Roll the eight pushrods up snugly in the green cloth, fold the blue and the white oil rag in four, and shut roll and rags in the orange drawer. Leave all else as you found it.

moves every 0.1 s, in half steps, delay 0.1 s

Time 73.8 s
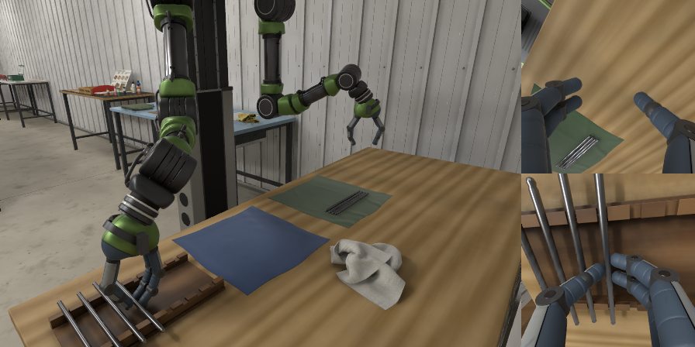C520 R444601369493599492569510572005t500488646i512511647m488511647e445541471 L593577546500600500599500486060t500539646i512462647m488462647e510552597

Rt500511494i500491496m500492496
Rt500513494i500490496m500490496
hold
Rt500511495i500489495m500490496
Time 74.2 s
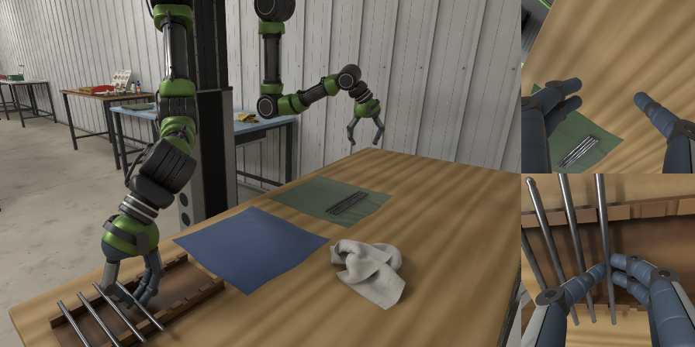C520 R444601369493599492569510572003t500490645i512510647m488510646e445541471 L593577546500600500599500486060t500539646i512462647m488462647e510552597

hold
hold
R499494502
R500490503
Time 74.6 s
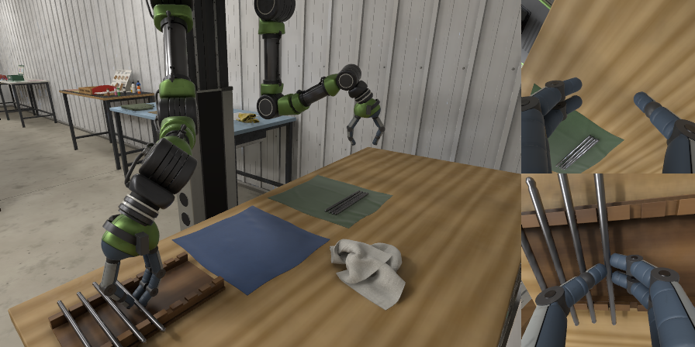C520 R444601369493599492569510572003t500490645i512510647m488510646e445541471 L593577546500600500599500486060t500539646i512462647m488462647e510552597

R502478504
R506468509500498500500
R517454518501494498500
R531446528504488498500
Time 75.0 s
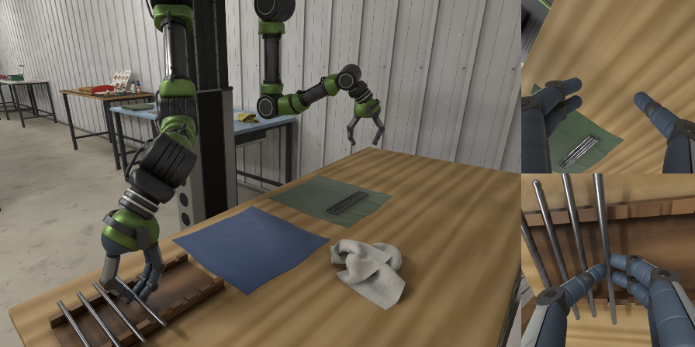C520 R444598369493599492568510572003t500490645i512510647m488510646e445541471 L593577546500600500599500486060t500539646i512462647m488462647e510552597

R553442542504482498500
R570444557505478496500
R586454569505474496500
R594466578504470498500
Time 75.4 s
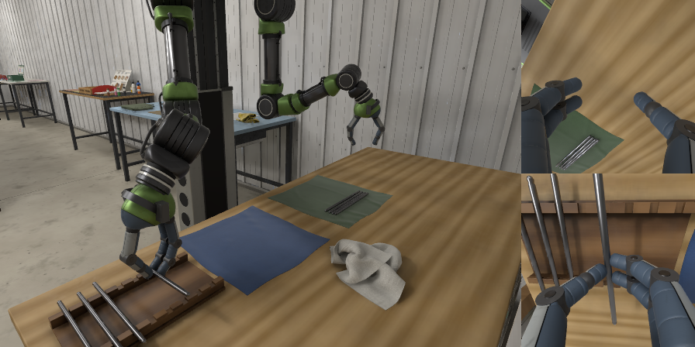C520 R453589376495600494561508579003t500490645i512510646m488510646e446543476 L593577546500600500599500486060t500539646i512462647m488462647e510552597

R602478581504468498500
R602484584504468498500
R604488585504468498500
R605488583504468498500
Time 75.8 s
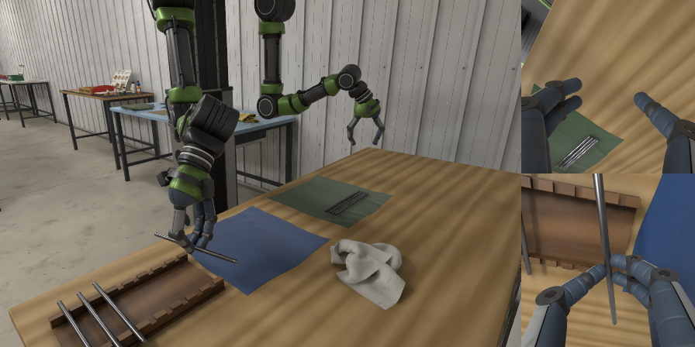C520 R469585389497600495546506588003t500490645i512510646m488510646e448546485 L593577546500600500599500486060t500539646i512462647m488462647e510552597

R605488583503466500500
R605488583503466500500
R605488583504466498500
R605490583504468498500
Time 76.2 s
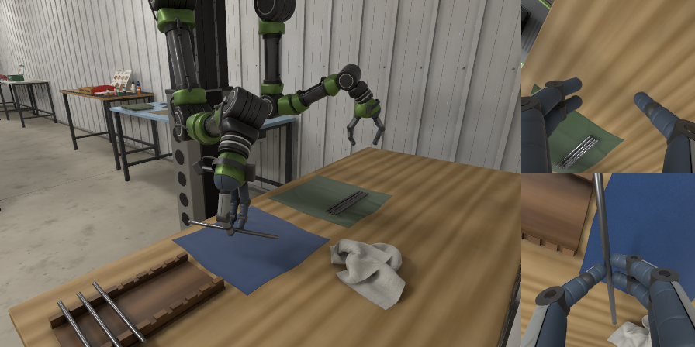C520 R486584402498600496529505596003t500490645i512510646m488510646e450548493 L593577546500600500599500486060t500539646i512462647m488462647e510552597

R605488583504468498500
R605488583504468498500
R605488583504468498500
R604490585504468498500
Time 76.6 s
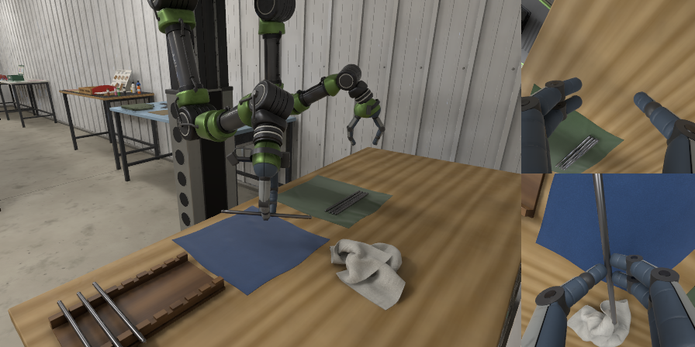C520 R504582415499600498511503599003t500490645i512510646m488510646e452549497 L593577546500600500599500486060t500539646i512462647m488462647e510552597

R604490585504466498500
R603494586504466498500t500510496m500489496
R599498588503464500500
R595506593503462500500
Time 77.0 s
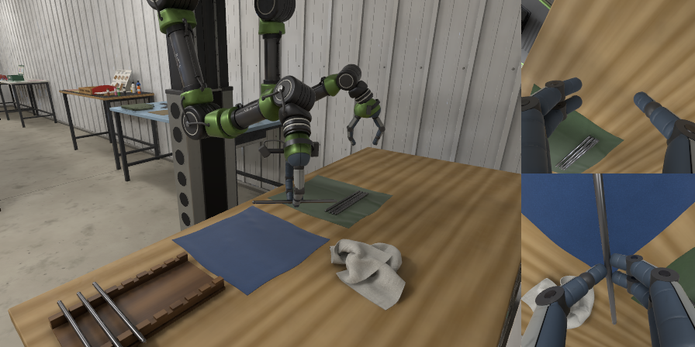C520 R521581429500600499493501600003t500490645i512510646m488510646e455549499 L593577546500600500599500486060t500539646i512462647m488462647e510552597

R590512597501458498500
R585518601501456498500
R584522602501456498500
R582524604501456498500
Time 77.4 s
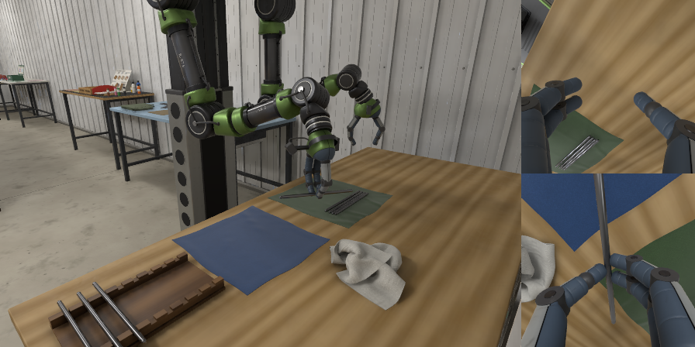C520 R536583444499600500470500595003t500490645i512510646m488510647e458549503 L593577546500600500599500486060t500539646i512462647m488462647e510552597

R582524604501456498500
R581526603501456498500
R580526600501456498500
R577528595500458500500
